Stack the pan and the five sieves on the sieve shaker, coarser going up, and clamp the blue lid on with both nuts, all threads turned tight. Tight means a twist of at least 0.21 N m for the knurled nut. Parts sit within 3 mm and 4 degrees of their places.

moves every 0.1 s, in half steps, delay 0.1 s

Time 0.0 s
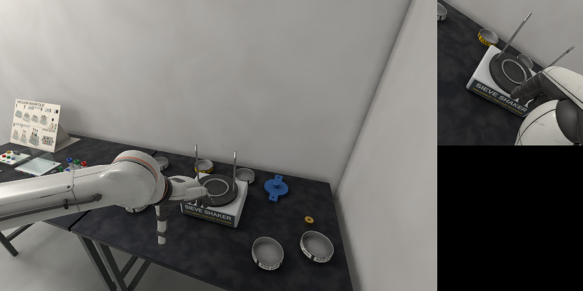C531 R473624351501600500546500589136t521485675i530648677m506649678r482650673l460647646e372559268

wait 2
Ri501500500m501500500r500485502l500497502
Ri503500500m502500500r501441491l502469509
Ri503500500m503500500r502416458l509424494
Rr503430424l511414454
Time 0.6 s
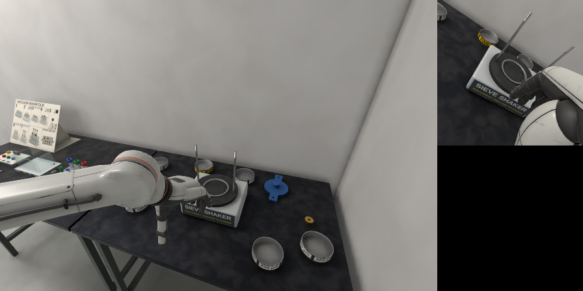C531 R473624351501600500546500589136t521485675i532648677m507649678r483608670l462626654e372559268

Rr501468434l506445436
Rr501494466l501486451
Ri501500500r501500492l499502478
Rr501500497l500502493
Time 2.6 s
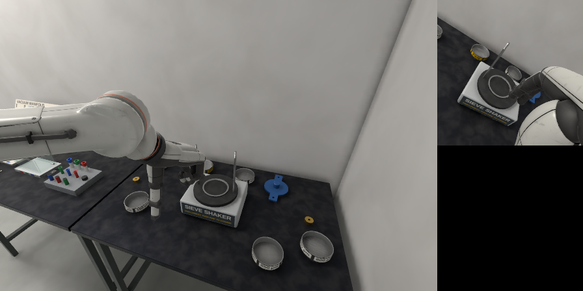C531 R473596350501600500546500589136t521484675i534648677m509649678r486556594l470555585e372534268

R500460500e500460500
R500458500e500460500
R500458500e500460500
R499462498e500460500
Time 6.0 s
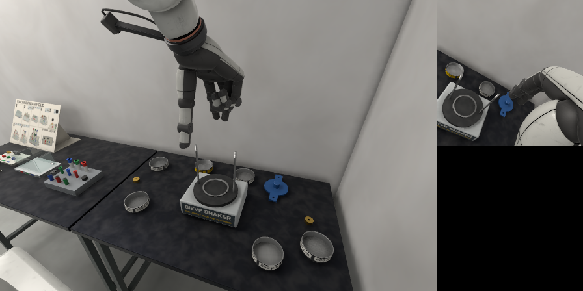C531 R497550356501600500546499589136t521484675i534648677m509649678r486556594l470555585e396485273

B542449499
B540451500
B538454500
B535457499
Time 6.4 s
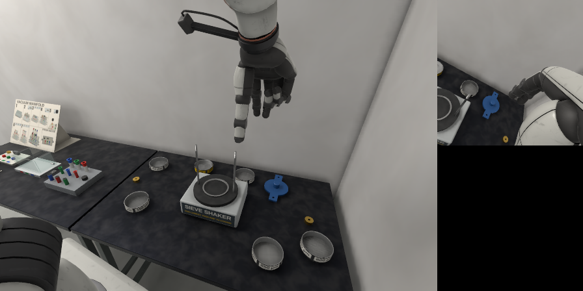C531 R526550362501600500546500589136t521484675i534648677m509649678r486556594l470555585e424485280

B531462499
B526468500
B519477500
B512486500
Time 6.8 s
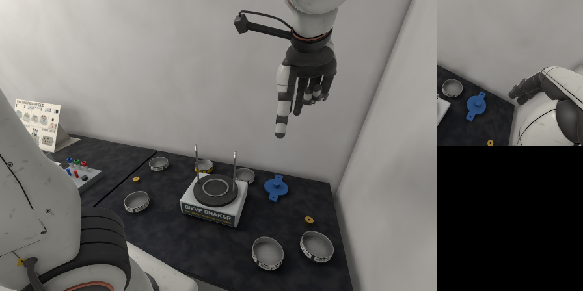C531 R548550366500600500546500589136t521484675i534648677m509649678r486556594l470555585e446485284

B506494500
hold
hold
hold
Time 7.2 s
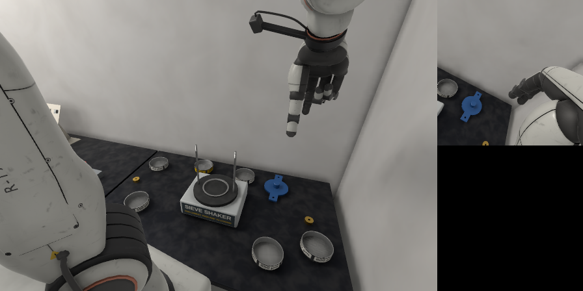C531 R552550367500600500546500589136t521484675i534648677m509649678r486556594l470555585e451485285

hold
R490512515500502500500t500502501i500495501m500498500
R477526530499504498500t500507501i500489501m500492500
R464540548498508496500t500511501i500487501m500488500
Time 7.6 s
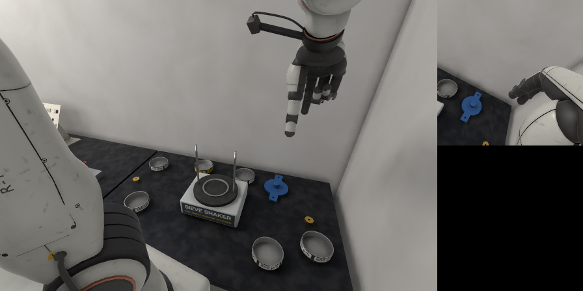C531 R551551368501600500547500588136t521485675i534647677m509649678r486556594l470555585e451485285

R458550561498510496500t500507501i500496500m500488500
R453554565498510496500t500505500i500497500m500495500
R453554565498510496500t500501500i500501500m501500500
R456552562500510496500t500508501i500496500m500498500r500501499l501500499
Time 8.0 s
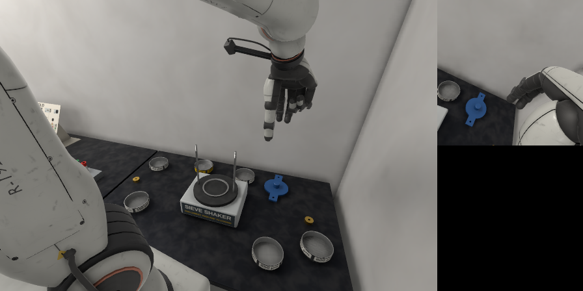C531 R543562381502600498553501585120t521495677i534636678m509636678r486556594l470555585e452485283

R458550558500508496500t500502500i500499500m500498500r500501500l501500500
R457548556501508497500t500506501i500498500m500497500l500500499
R459546556501508497500t500514501i499494501m500493500r500501497l500500497
R459548556499508498500t500501500i500499500m500498500r500500501l501500500
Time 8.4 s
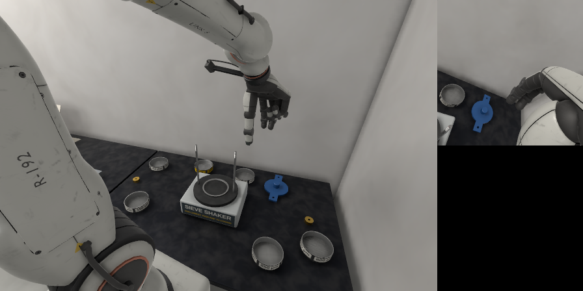C531 R533573394505600496559500581113t521500677i534634678m509634678r486557593l470556584e456484286

R461548555499508498500t500495499i500502500m500502500l500500501
R460550557499508498500l500500502
R459550560499510498500
R457552564500510496500
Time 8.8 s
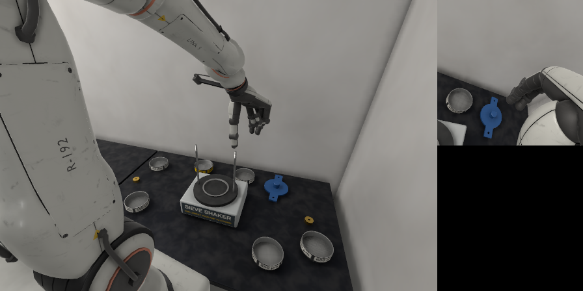C531 R524584407506600494564501577112t521500677i534634679m509634678r486557594l470556584e461484295

R451556566500510496500
R451558566499510498500
R452558568499510498500
R451560569498510496500
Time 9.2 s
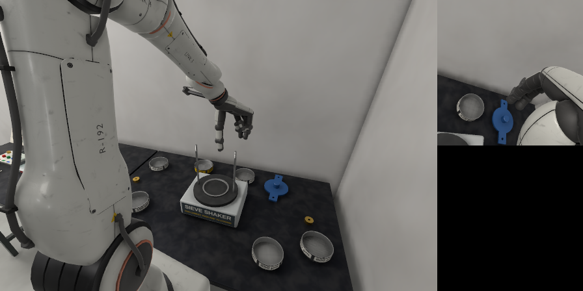C531 R514596422508599492570501571114t521499677i534634679m509634678r486557594l470556585e465487311

R451560569498512496500
R451560569501512497500
R451560566501510497500
R449560566498508496500
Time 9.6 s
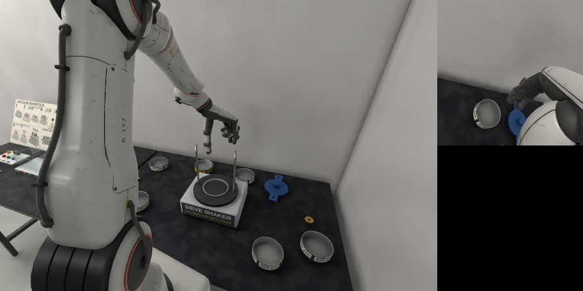C531 R503610438509599489577501564114t521499677i534634679m509634678r486557594l470556585e464494331

R449560566498510496500
R450562565499510498500
R452564564499508498500
R457564564499508498500
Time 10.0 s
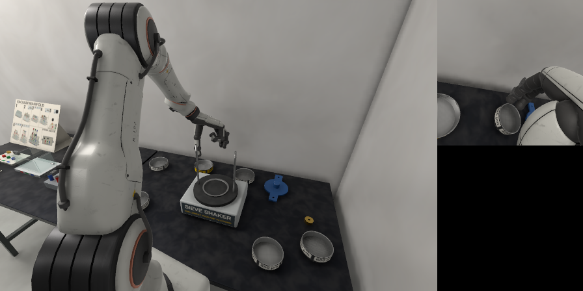C531 R492624453510598485582500558114t521499677i534634679m509634678r486557594l470556585e460507350

R458566563499508498500
R465568557499506498500
R472568549499504498500
R485558531
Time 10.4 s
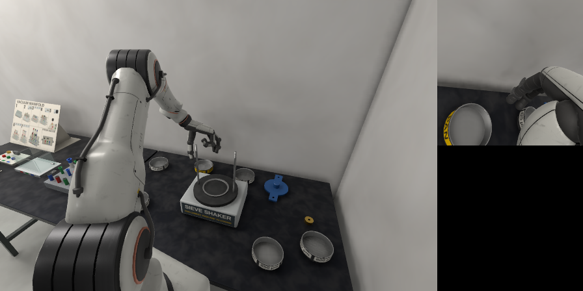C531 R483639467511598482585501553114t521499677i534634679m509634678r486557594l470556585e455527366

R495542512503500501500
R501520502
hold
hold
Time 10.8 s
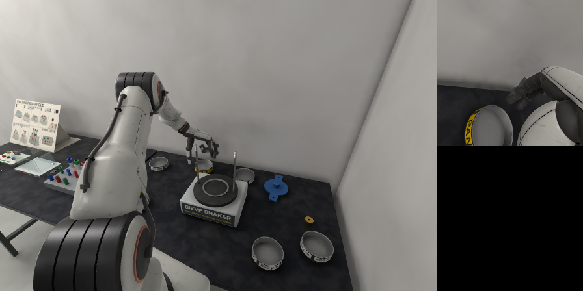C531 R480650472511598481586501552114t521499677i534634679m509634678r486557594l470556585e454537371

hold
hold
hold
R503496496
R502496495
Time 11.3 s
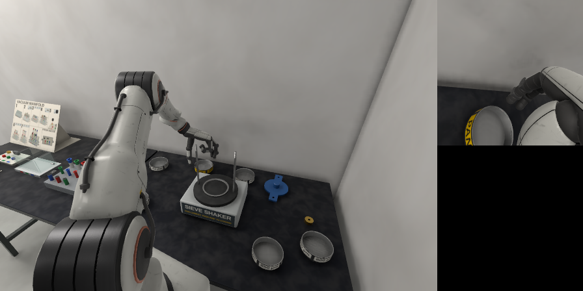C531 R480649472510598482586500552114t521499677i534634679m509634678r486557594l470556585e454536371

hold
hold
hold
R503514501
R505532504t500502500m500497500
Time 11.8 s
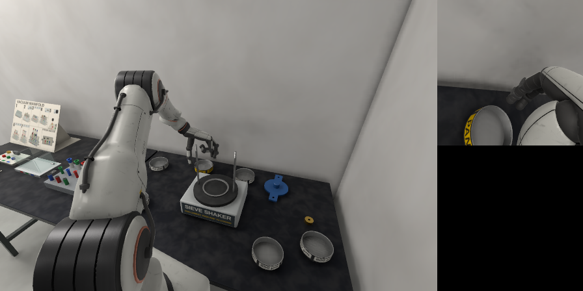C531 R480649471510598482586500552114t521499677i534634679m509634678r486557594l470556585e454536370

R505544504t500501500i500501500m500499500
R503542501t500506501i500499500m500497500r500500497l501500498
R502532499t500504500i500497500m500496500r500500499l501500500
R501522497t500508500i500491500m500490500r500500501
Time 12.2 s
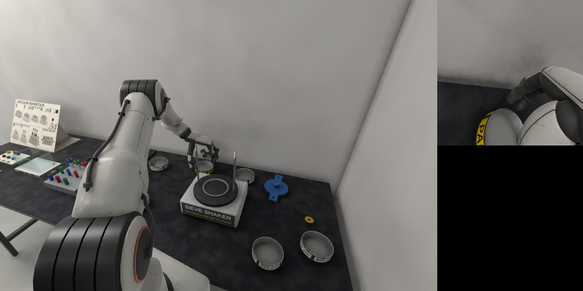C531 R481658472510598481586501552111t521501677i534635679m509633678r486557594l470556584e454542373

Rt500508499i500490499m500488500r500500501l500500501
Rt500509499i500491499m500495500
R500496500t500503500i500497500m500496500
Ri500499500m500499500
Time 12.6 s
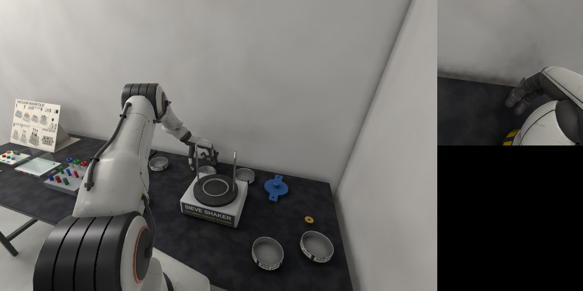C531 R481661473510598482586500552089t522511677i533623678m509621678r486557594l470555584e454544374

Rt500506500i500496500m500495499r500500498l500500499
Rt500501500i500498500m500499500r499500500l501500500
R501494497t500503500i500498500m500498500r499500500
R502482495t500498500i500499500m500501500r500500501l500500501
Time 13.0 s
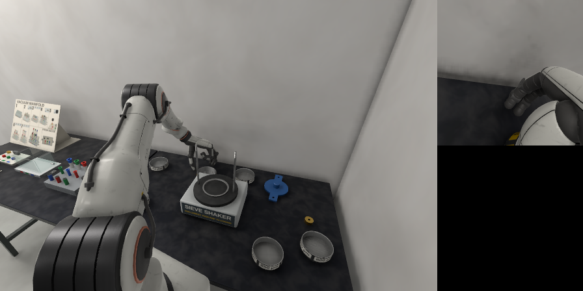C531 R481661473510598482586500552082t522515677i533620678m509618677r486557593l470555584e454544374

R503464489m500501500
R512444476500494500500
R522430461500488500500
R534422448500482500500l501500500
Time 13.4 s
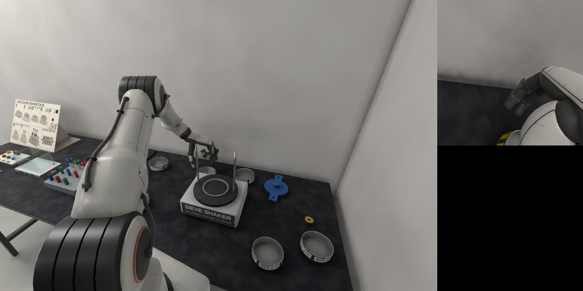C531 R482654470511598482585500553084t522514677i533619678m509619678r486557594l469555585e455537371

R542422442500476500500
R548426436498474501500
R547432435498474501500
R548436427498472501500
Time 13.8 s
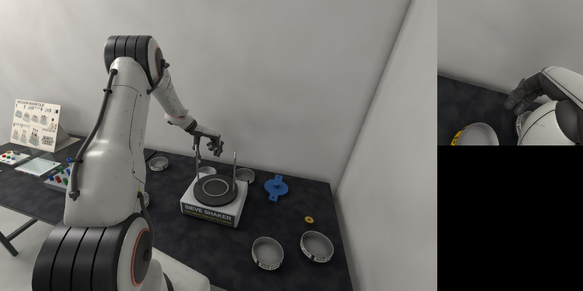C531 R491638459514598485574500567084t522514677i533619678m509619678r486557594l470555585e460515357

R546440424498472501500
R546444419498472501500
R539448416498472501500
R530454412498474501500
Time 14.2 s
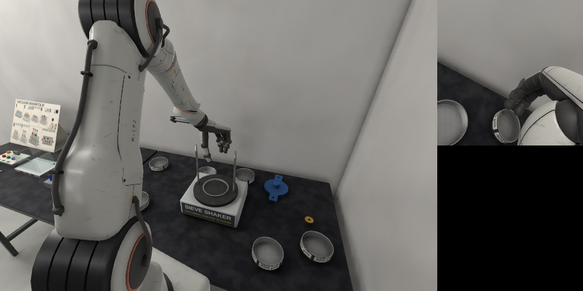C531 R501625442517598488557500582084t522514677i533619678m509619678r486557594l470555585e465499338

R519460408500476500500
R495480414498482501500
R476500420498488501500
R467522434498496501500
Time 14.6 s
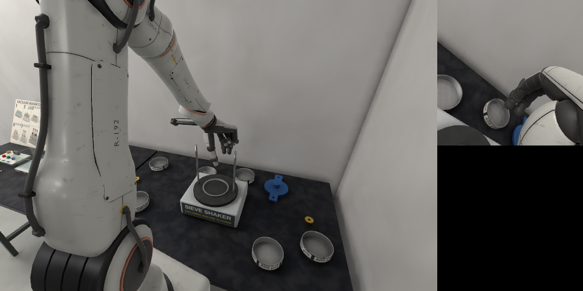C531 R505617424519598492541499591084t522514677i533619678m509619678r486557594l470555585e465489318

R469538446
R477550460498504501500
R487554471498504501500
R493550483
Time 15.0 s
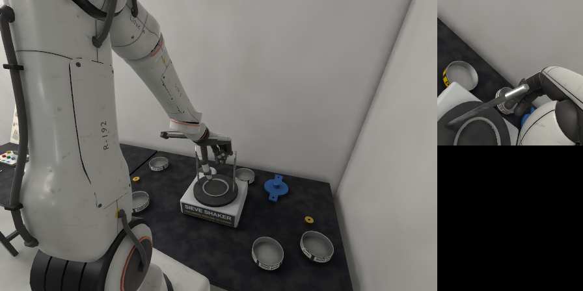C531 R498624411519598493539499592084t522514677i533619678m509619678r486557594l470555585e463487312

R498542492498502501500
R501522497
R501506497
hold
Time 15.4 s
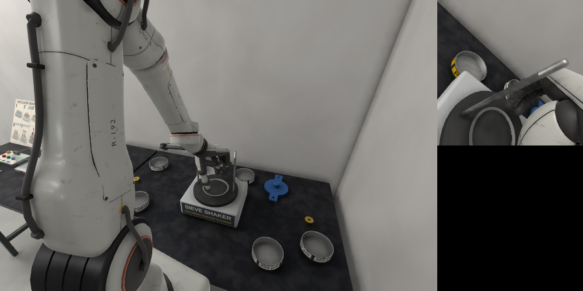C531 R497633409519598491541501591084t522514677i533619678m509619678r486557594l470555585e464489318

hold
R509494513498500501500t500497500i500503500m500503500
R518490525495502503500t500492500i500509500m500508500
R520490530493502504500t500487500i500514500m500514500
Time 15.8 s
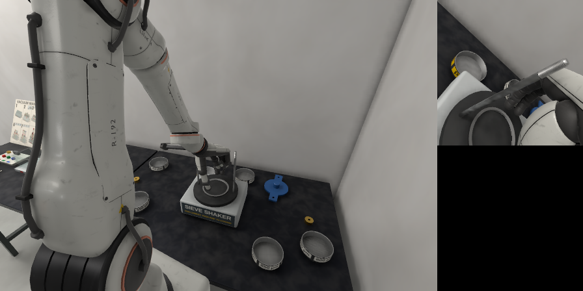C531 R498632410519598491541501591085t522513677i533620678m509620678r486557594l470555585e465489319

R522490529495502503500t500488500i500511500
R525488534495504503500i500506500m500507500
R525488539495506503500
R518490551496512505500
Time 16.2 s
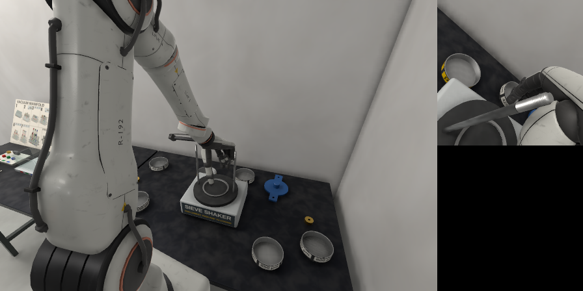C531 R503631417516598485543507590113t521499677i534633678m509633678r486557594l470555585e467491324

R510494562496518505500
R493500567497524504500
R474506566500530500500
R462508561503532496500
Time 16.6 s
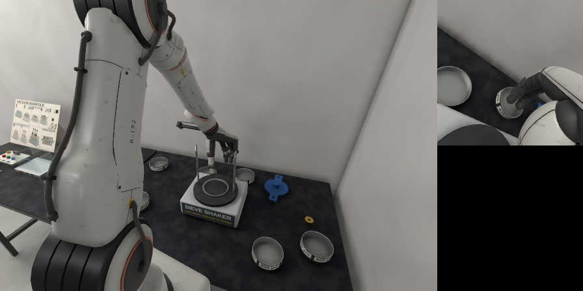C531 R504630430509597480554512583114t521499677i534634678m509634678r486557594l470555585e468497335

R455512556503532494500
R455514551505532493500
R453518552505532493500
R455522548505532493500
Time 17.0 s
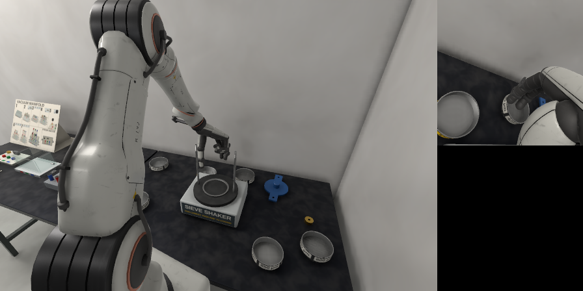C531 R495633443507598479574509567114t521499677i534634678m509634678r486557594l470555585e463505347

R458530545505530493500
R470542536502524492500
R485552524502518492500
R496552509503510494500
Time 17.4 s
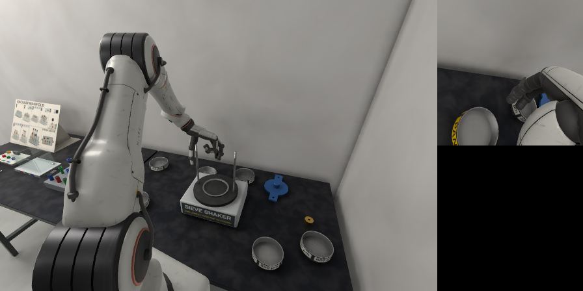C531 R486640454507598480588503548114t521499677i534634678m509634678r486557594l470555585e457518360

R501542502
R504522498502500499500
hold
R501498497
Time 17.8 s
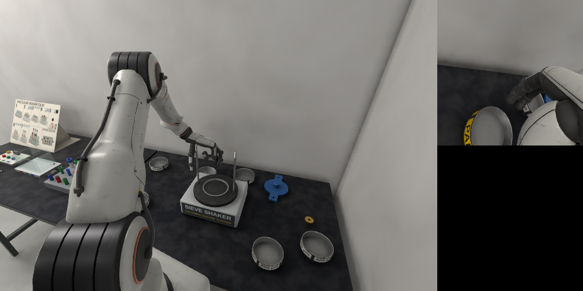C531 R485649455509598481590500544114t521499677i534634678m509634678r486557594l470555585e456525365

hold
hold
hold
R502514499
R503532501t500503500i500498500m500497500
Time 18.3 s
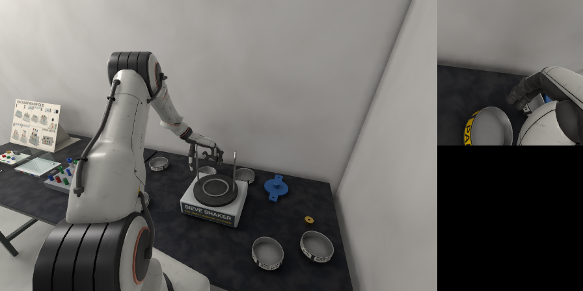C531 R485649455509598481590500544114t521499677i534634678m509634678r486557594l470555585e456525365

R503542501t500504500m500498500
R502540499t500502500m500498500
R501532497t500506500i500494500m500494500
R501522497t500510500i500488500m500488500
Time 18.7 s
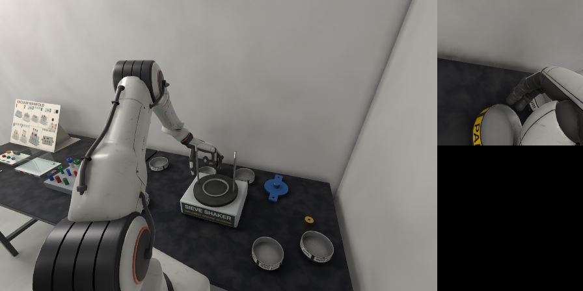C531 R486658456509598481590500544109t522502677i534632678m509632678r486557594l470555585e456530368

R501510497t500511500i500488500m500488500
Rt500504500i500499500m500499500r500500499l500500499
Rt500510501i500500501m500498500r500500496l500500496
Rt501517500i499497500m500496499l501500496
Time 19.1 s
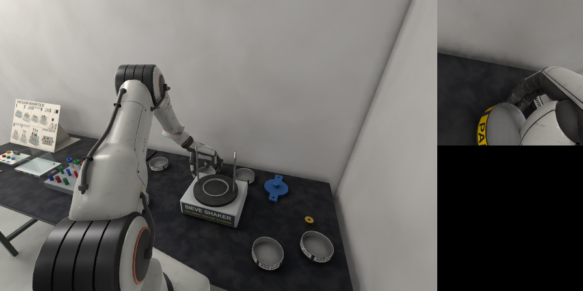C531 R486661456509598481590500544095t522507677i534623678m509624678r486557594l470555584e456532369

Ri499494500m500494499r500500496l501501496
Rt501516499i499491500m500490499r500500496l501501496
R502496499t500516499i500489500m500488499r500500496
R502484499r500501496l501501497
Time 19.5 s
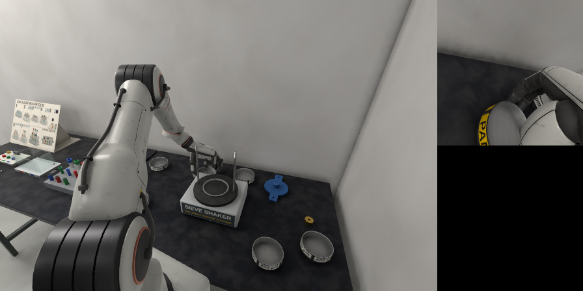C531 R486661456509598481590500544094t522511677i533625678m509626678r486557588l470556579e456532369

R504468503i499491500r500501496l500501497
R514446513500496500500
R525432521500490500500t501518499i499492500m500491499r499501496l500501497
R535420511501482502500
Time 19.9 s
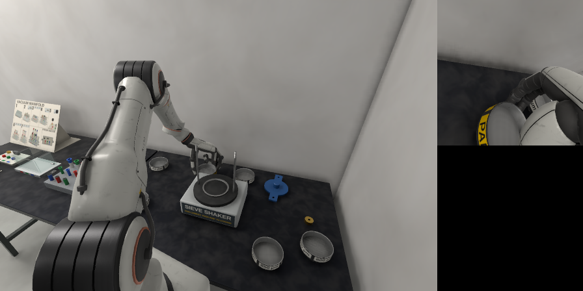C531 R487655457510598481589500545093t522509677i534623678m509624678r486558583l470558575e456529367

R543412491501474502500
R543418466500470500500t500518500r500502498l500501499
R538426448500468500500
R536434436501468502500
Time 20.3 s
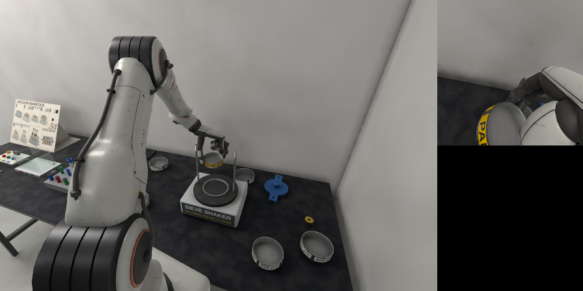C531 R496637456513598483579500561093t522509677i534624678m509625678r486559581l469559573e461515357

R534440428501468502500
R530442421500466500500
R526446416500466500500
R519454411498468501500
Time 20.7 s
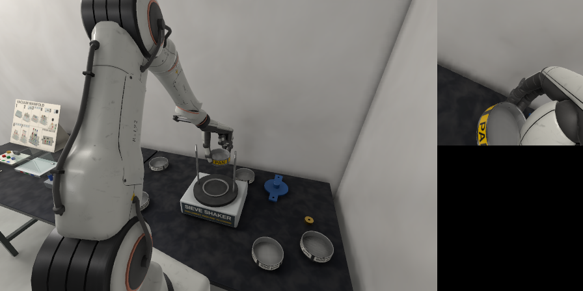C531 R503624442517598488561500579093t522509677i534624678m509625678r486560580l469559573e465499338

R509464409498472501500
R489482415498478501500
R471502423498486501500
R465524435
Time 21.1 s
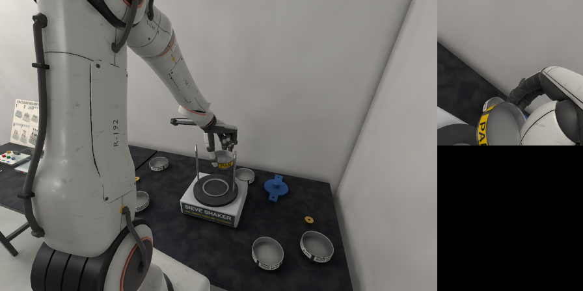C531 R505617423519598492542499591093t522509677i534624678m509625678r486560580l469559573e465489317

R468538449
R478548459
R487550471498504501500
R495550482
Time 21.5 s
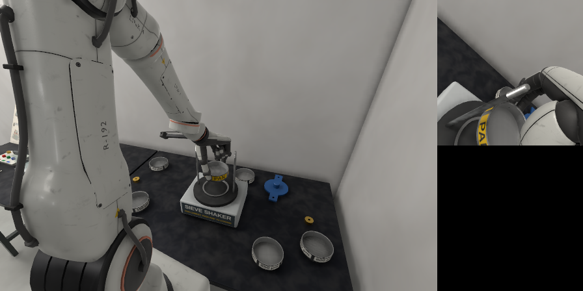C531 R498624411519598492539499592093t522509677i534624678m509625678r486560580l469559573e463487312

R499540494
R501522497498500501500
R499504498
hold
